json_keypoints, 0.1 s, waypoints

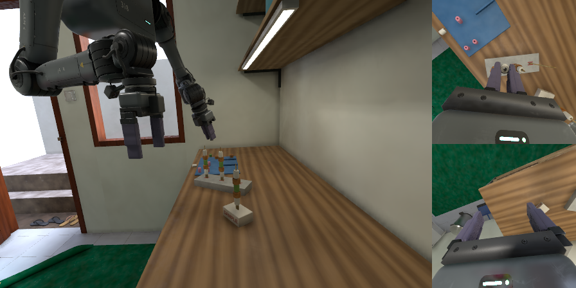R 239 -290 298, 0 0 -100, 0 100 0, 94. L 279 177 236, 22 31 -92, 82 -58 0, 18. Base. Camera 488 -696 394, -20 96 -21, 98 20 -6
{"right": {"points": [239.1, -289.7, 418.0, 239.3, -346.8, 298.0, 239.1, -232.8, 297.9]}, "left": {"points": [252.4, 139.7, 347.1, 294.5, 166.2, 236.2, 263.5, 188.0, 236.2]}, "base": [0.0, 0.0, 0.000]}

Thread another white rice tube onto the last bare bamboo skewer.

{"right": {"points": [238.9, -290.5, 418.5, 239.3, -346.9, 298.2, 239.2, -232.9, 298.7]}, "left": {"points": [308.2, 94.0, 346.5, 348.3, 120.4, 235.0, 318.9, 141.0, 235.1]}, "base": [-0.6, -0.2, 0.000]}
